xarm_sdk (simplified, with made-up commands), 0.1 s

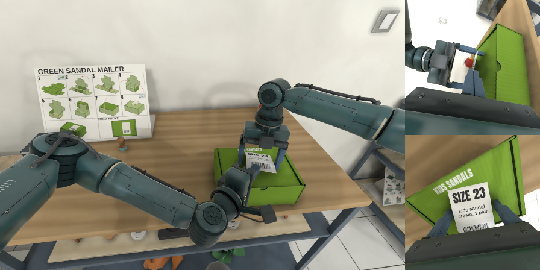R 507 -130 100, -13 2 -99, -11 -99 -1, 93. L 451 -107 126, 81 -56 -17, -18 3 -98, 0. Base. Head 4 38. Camera 114 6 496, 79 6 -61, 7 -100 0
right.set_servo_cartesian([506.9, -130.5, 99.8, -179.7, 7.4, -6.4])
right.set_gripper_position(722)
left.set_servo_cartesian([451.1, -106.8, 126.4, -99.8, -4.3, -123.8])
left.set_gripper_position(2)
base.move(0.0, 0.0, 0.0)
head.move(4.1, 37.8)

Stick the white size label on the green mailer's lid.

right.set_servo_cartesian([506.9, -130.3, 93.9, -180.0, 7.6, -6.4])
right.set_gripper_position(727)
left.set_servo_cartesian([452.1, -106.7, 125.4, -99.8, -4.3, -123.7])
left.set_gripper_position(0)
base.move(0.0, -0.1, 0.0)
head.move(4.0, 37.8)
